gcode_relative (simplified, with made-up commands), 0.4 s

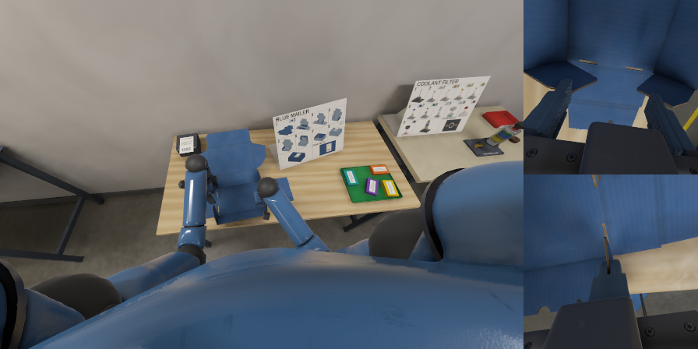R 388 -79 80, 15 0 -99, 1 -100 0, 2. L 466 159 105, -6 0 -100, -100 0 6, 88. Base. Head -10 60. Camera 95 -12 861, 49 -9 -87, -18 -98 0

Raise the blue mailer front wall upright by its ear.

T1 G91 G1 X20.3 Y0.1 Z-2.6 A-0.1 B15.1 C0.1 S0.0
T2 G91 G1 X0.0 Y0.0 Z0.0 A0.0 B0.0 C0.0 S88.3
